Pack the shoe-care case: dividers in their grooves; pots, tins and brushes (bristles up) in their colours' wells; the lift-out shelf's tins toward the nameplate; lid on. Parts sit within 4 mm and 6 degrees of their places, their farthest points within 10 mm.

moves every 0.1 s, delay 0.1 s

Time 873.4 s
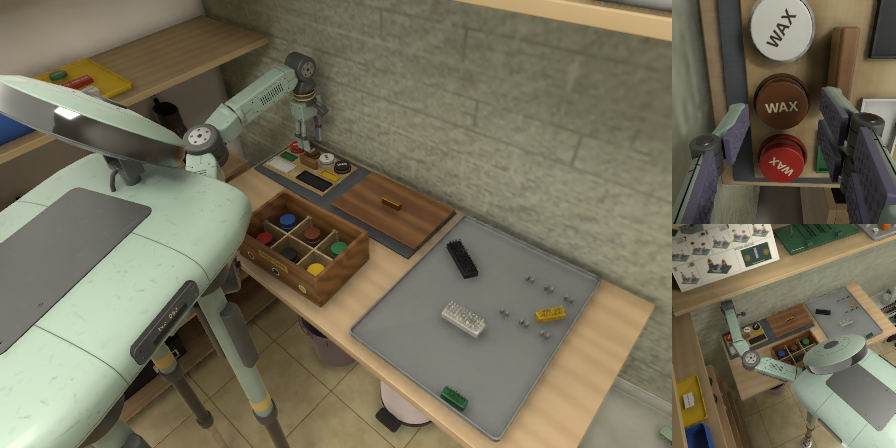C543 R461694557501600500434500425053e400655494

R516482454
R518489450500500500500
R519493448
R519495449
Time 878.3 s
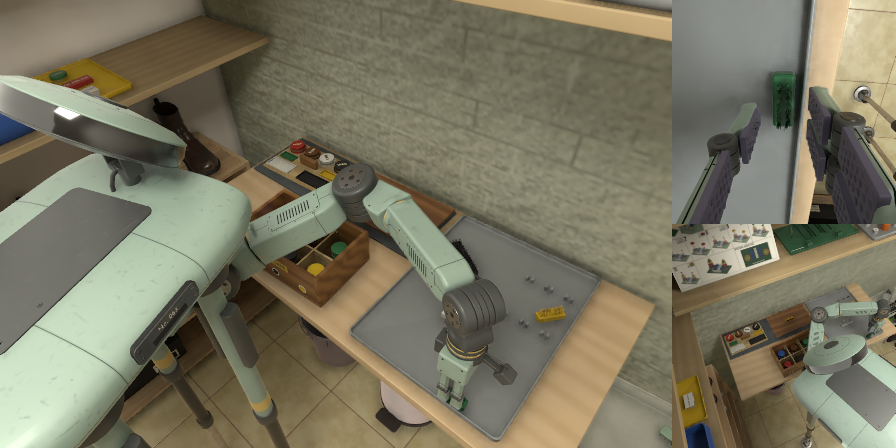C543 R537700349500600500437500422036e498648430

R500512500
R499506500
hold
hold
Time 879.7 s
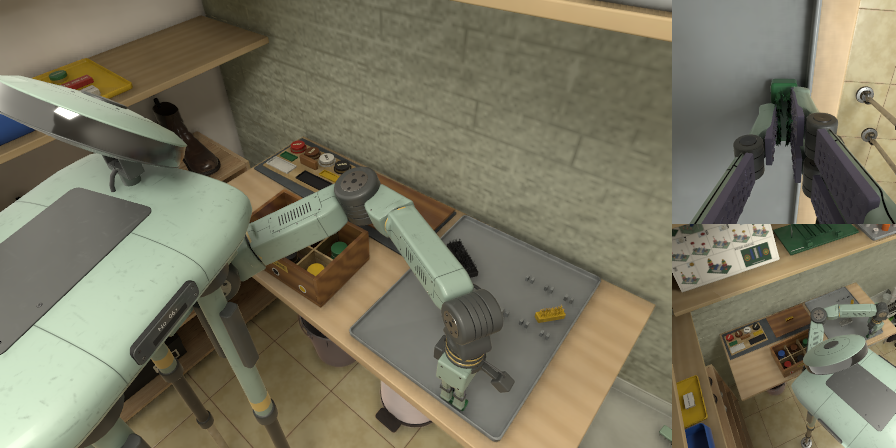C543 R537705349500600500436500423009e498650431

R505501505
R505501505
R504501505
R504501504
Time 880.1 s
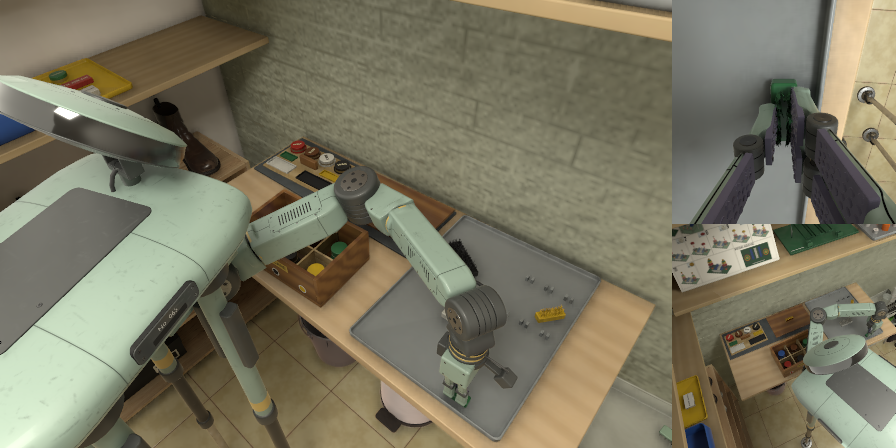C543 R539705351500600500436500423010e498650432

R503501503
hold
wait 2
R500499500
R500498500500500500518
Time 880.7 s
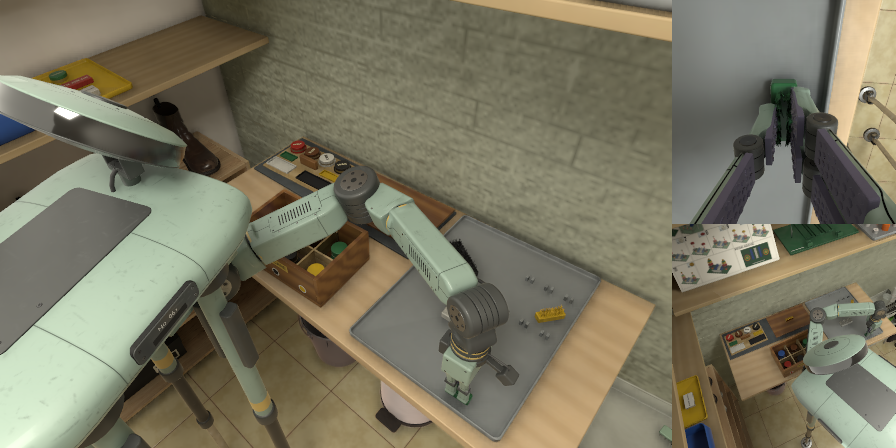C543 R540705352500600500436500423009e498650432

R500497500
hold
hold
hold
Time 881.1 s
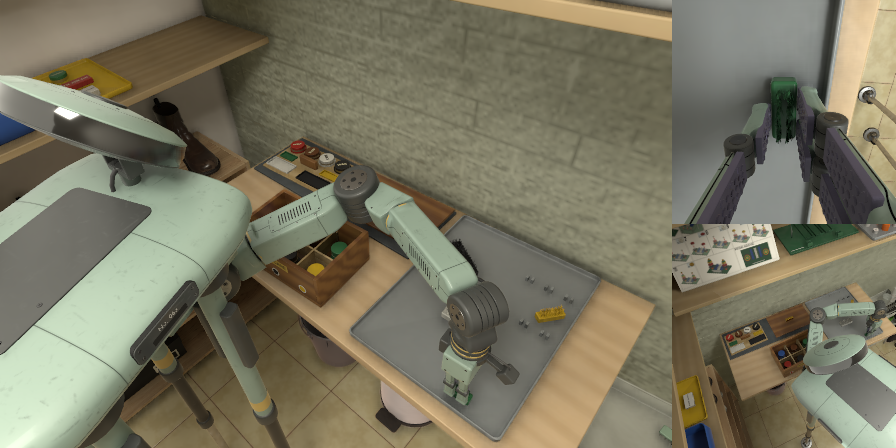C543 R540704352500600500436500423024e498650432

hold
R500501500
R500502500
R500504500
R500506500
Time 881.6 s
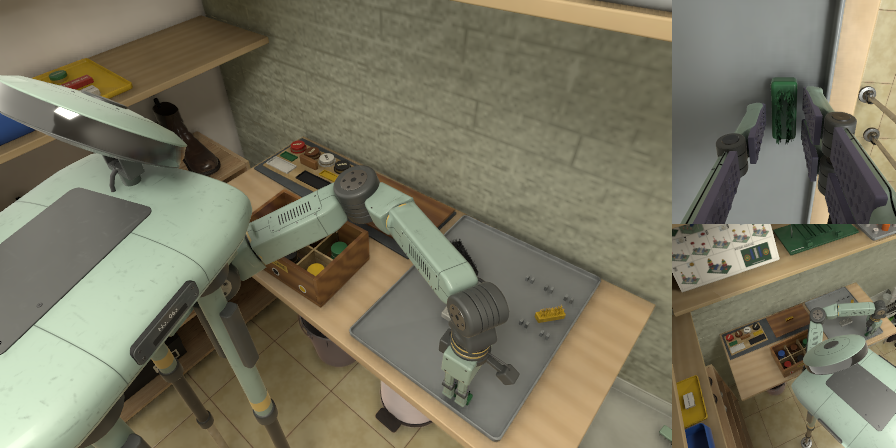C543 R540705352500600500436500423028e498650432

R500507500
hold
hold
R500500500
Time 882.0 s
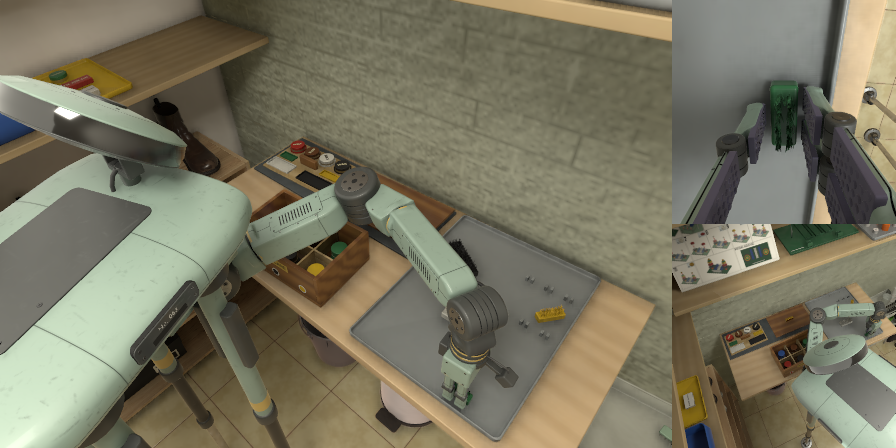C543 R540707352500600500436500423028e498651432

hold
R500500500500500500482
hold
hold
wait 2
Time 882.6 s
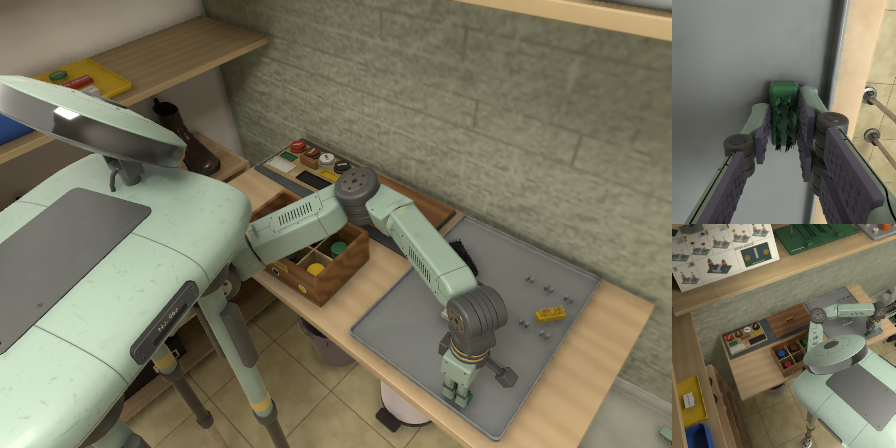C543 R540707352500600500436500423020e498651432

hold
hold
hold
hold
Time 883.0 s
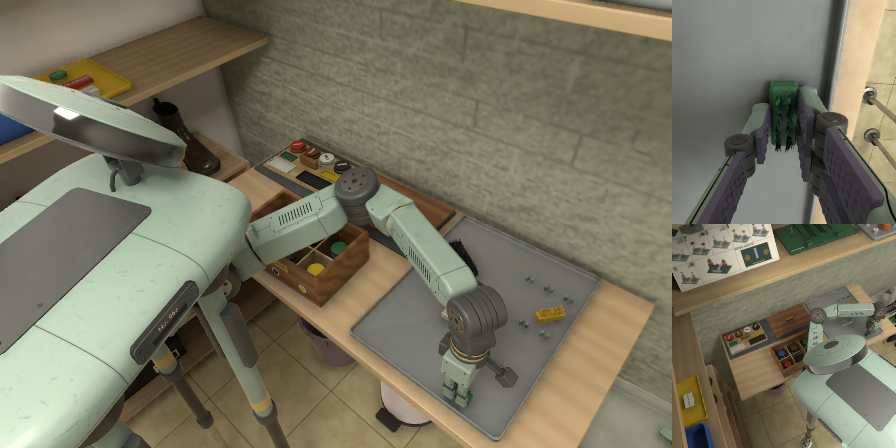C543 R540707352500600500436500423019e498651432

hold
R500496500
R500491500
R500486500
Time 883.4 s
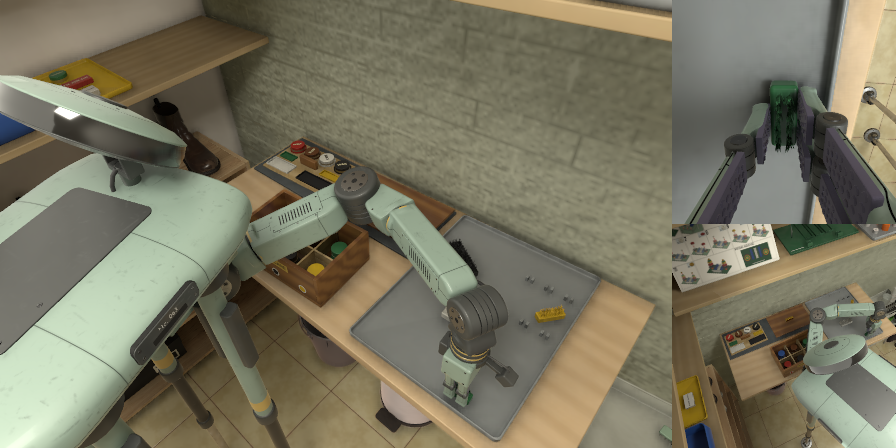C543 R540706352500600500436500423019e498651432

R499482502
R494476512
R489472525
R483475536
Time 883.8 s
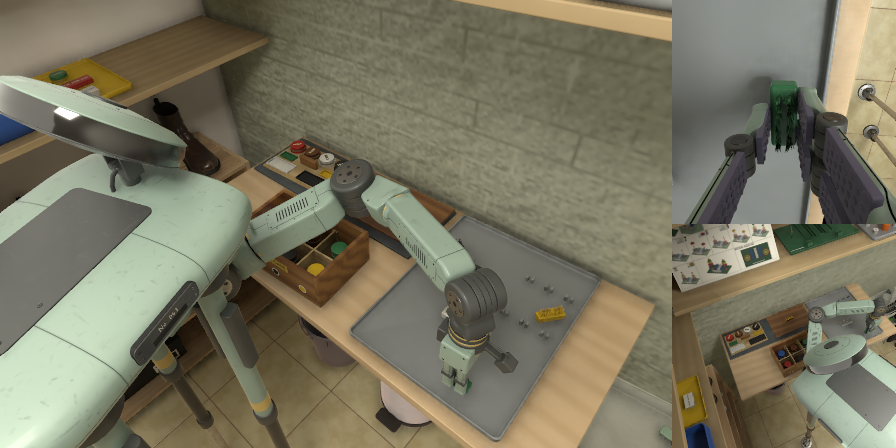C543 R538697355500600500436500423019e496647434

R479480544
R477485548
R477488548
R476490548e472501541
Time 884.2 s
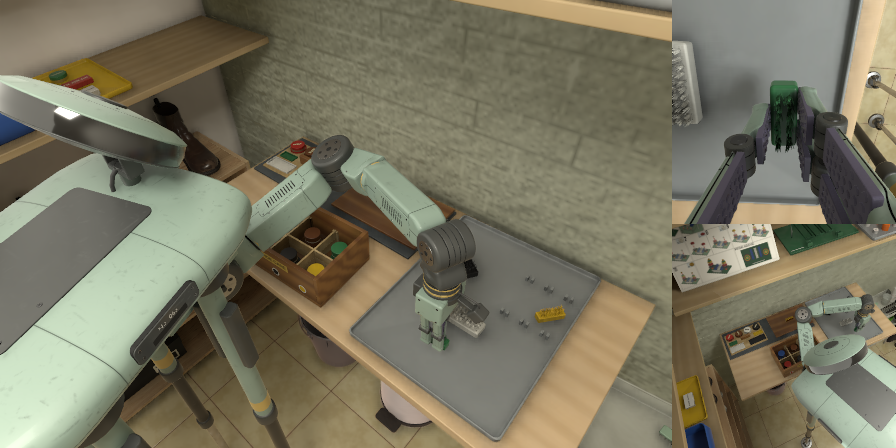C543 R530689374501600499436500423019e487642450

R476490549
R477490549
R477490548
R477490548
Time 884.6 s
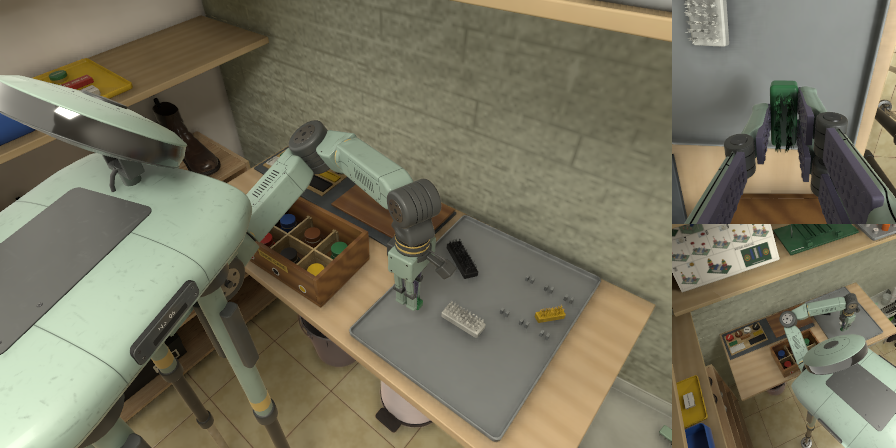C543 R520684395501600499436500423019e473643468

R476490549
R477490549
R477490549501501501500e455501525
R477492548e451496521
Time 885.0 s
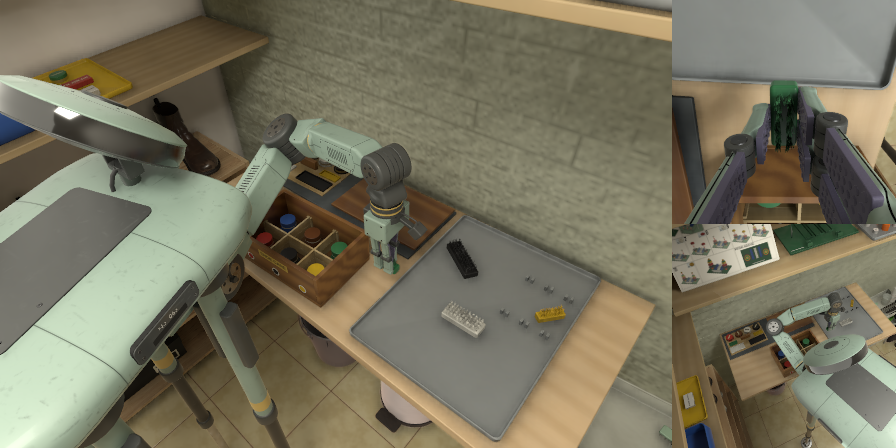C543 R509680416501600499436500423019e456645481

R477495548e451500519
R476497550e445496515
R476499549e448501512
R476499549e448500508
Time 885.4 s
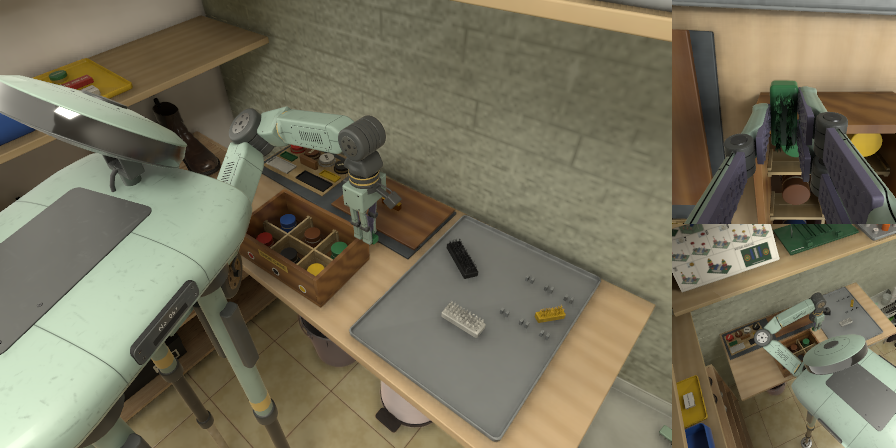C543 R499678436501600500436500424019e434644489

R477500549e450501505
R477500549e450497500
R477501549e453497497
R477500549e458502497
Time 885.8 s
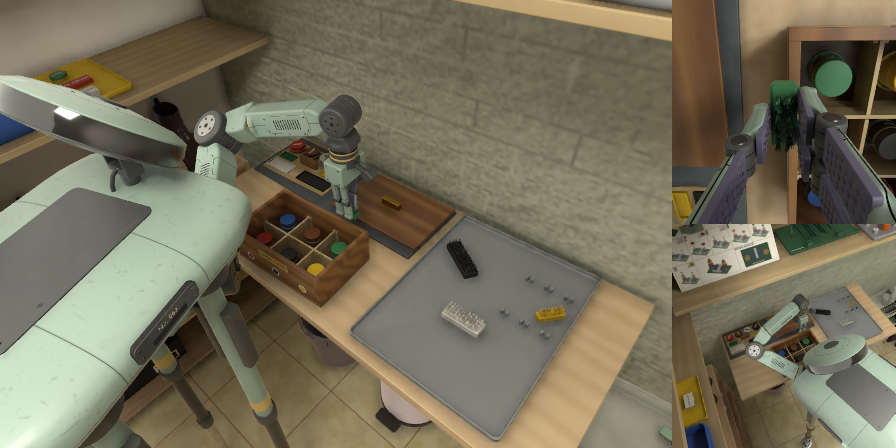C543 R489678457500600500435500424019e412644492

R477500549e460498493
R476500550e464500493
R476500549e470503494
R477502549e472498491
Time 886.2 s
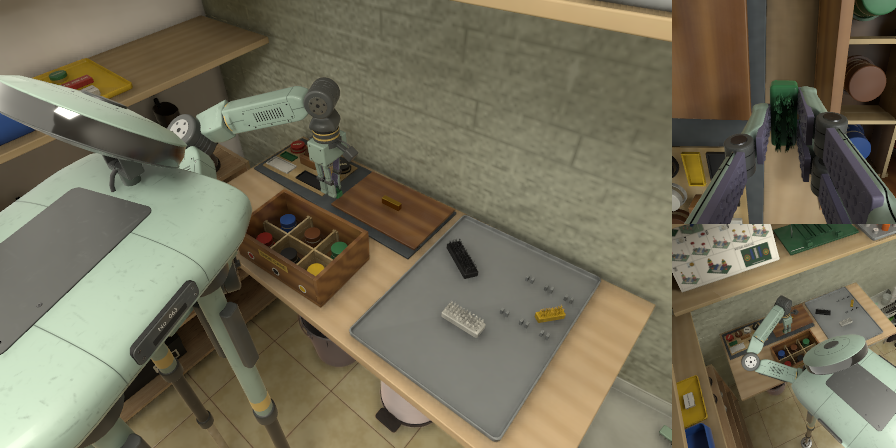C543 R479678478501600500435500424019e395644489

R477505548e476498491
R476506549e480506495
R476507549500501500500e483502494
R477508549e485496492
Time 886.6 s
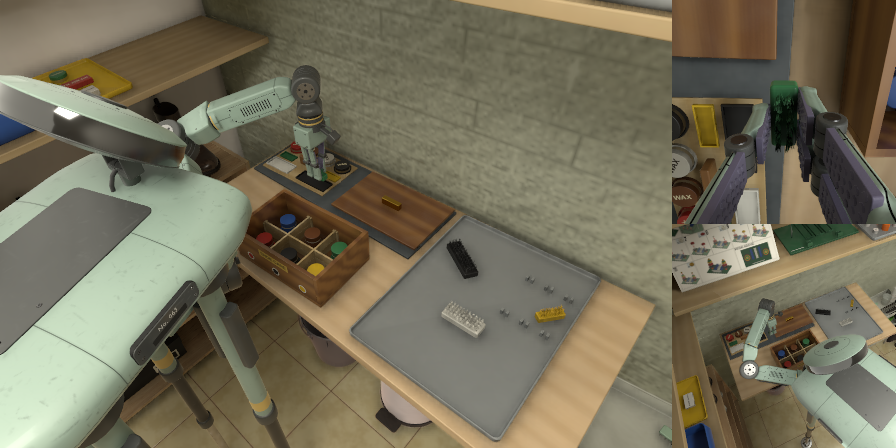C543 R468680500500600499435500424019e384646486

R478507548
R477507549
R477508550
R478508548
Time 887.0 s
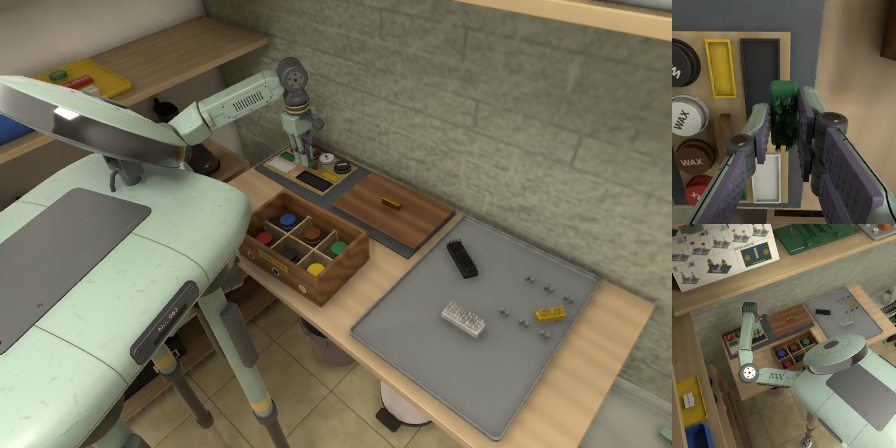C543 R458683520501600499435500424019e379647485

R478508548
R478508548
R478508548
R479509547
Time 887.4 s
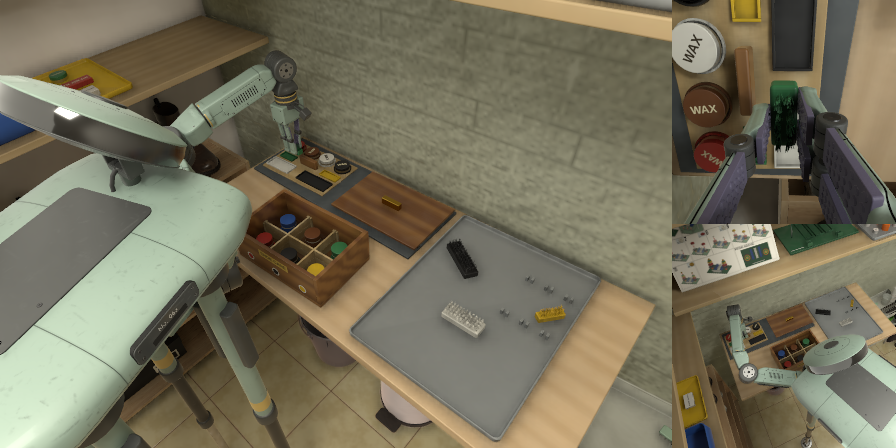C543 R448687541500600499435499424019e380650486

R479511546
R485518534
R492524522
R497522511
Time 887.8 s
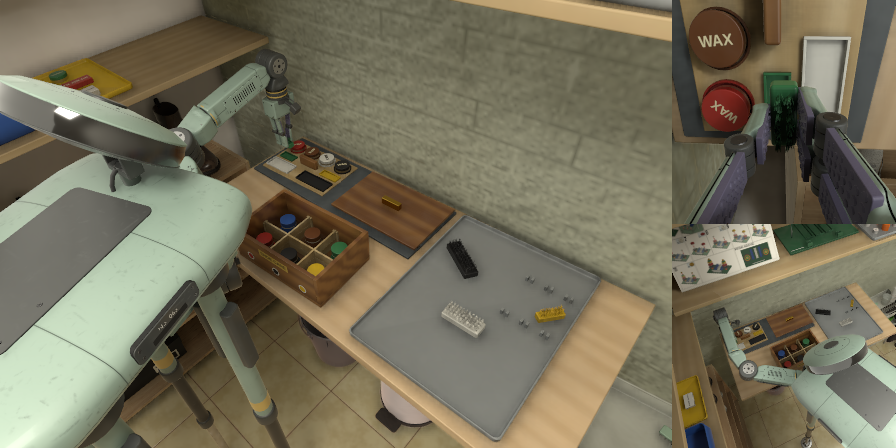C543 R440693558500600499435500424019e385654489

R500514503
R501507500
hold
hold
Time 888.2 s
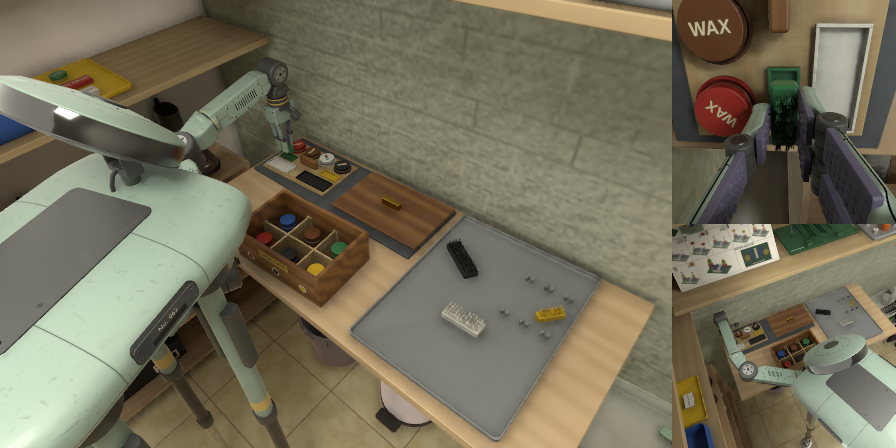C543 R439699560500600500435500424019e385657490

hold
R501506499
R501511499
R500513500
R500510500
